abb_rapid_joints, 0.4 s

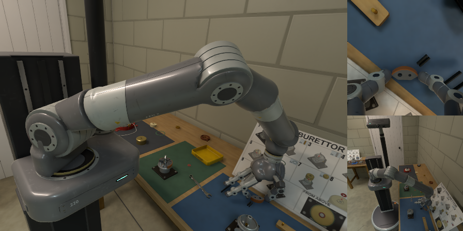R joints -32 61 38 78 -58 65 -156, 427 533 886, -2 -1 -100, -80 -60 2, 51, tips 0 -39 176, 30 124 157, 0 35 178, -30 121 161. Torso joints 818. Base. Camera 525 -127 1418, -61 70 -37, 73 68 8
MoveAbsJ [-32.0,60.8,37.9,78.5,-57.6,65.3,-155.5], vmax, fine, tool0;
g_MoveTo 50.9;
Set_thumb [0.0,-38.8,175.8];
Set_index [30.3,124.5,157.3];
Set_middle [0.0,35.4,178.1];
Set_ring [-30.3,120.6,160.7];
Set_torso [818.1];
Set_base [0.0,0.0,0.0];

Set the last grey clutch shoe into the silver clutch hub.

MoveAbsJ [-31.0,57.1,39.2,79.5,-56.3,67.7,-156.6], vmax, fine, tool0;
g_MoveTo 34.4;
Set_thumb [0.0,-32.5,175.2];
Set_index [30.3,111.0,168.0];
Set_middle [0.0,25.1,176.5];
Set_ring [-30.3,109.3,169.4];
Set_base [0.1,0.0,0.0];
